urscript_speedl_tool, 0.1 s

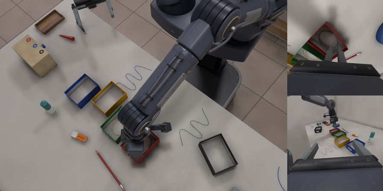R -242 696 647, 30 20 -93, -95 2 -30, 110. L -102 825 207, -9 99 -8, 0 -8 -100, 14. Camera 886, -9 90 43, 100 10 0

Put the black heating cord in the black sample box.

speedl(in_tool([0.000, -0.003, -0.002, 0.00, 0.00, 0.00]), a=5) # right
rq_move(0) # right
speedl(in_tool([-0.002, 0.022, 0.103, 0.21, 0.24, 0.06]), a=5) # left
rq_move(223) # left
